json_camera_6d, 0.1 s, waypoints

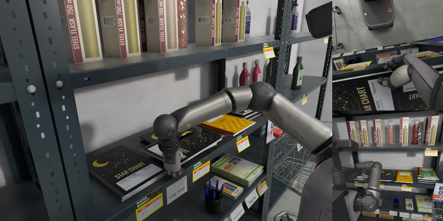R 48 179 786, 27 22 94, -10 97 -20, 27, tips 13 19 104, 18 60 105, 3 59 105, -10 60 102. Base. Camera 459, -5 -95 -32
{"arm": {"position": [0.048, 0.179, 0.786], "rotation": [0.958, 0.040, -0.284, -0.101, 0.974, -0.204], "gripper": 0.027, "thumb": [0.013, 0.019, 0.104], "index": [0.018, 0.060, 0.105], "middle": [0.003, 0.059, 0.105], "ring": [-0.010, 0.060, 0.102]}, "base": [0.000, 0.000, 0.000]}

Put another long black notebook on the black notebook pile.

{"arm": {"position": [0.056, 0.168, 0.814], "rotation": [0.957, 0.042, -0.287, -0.090, 0.984, -0.155], "gripper": 0.027, "thumb": [0.013, 0.021, 0.104], "index": [0.018, 0.060, 0.105], "middle": [0.003, 0.060, 0.105], "ring": [-0.010, 0.060, 0.102]}, "base": [0.000, 0.000, 0.000]}
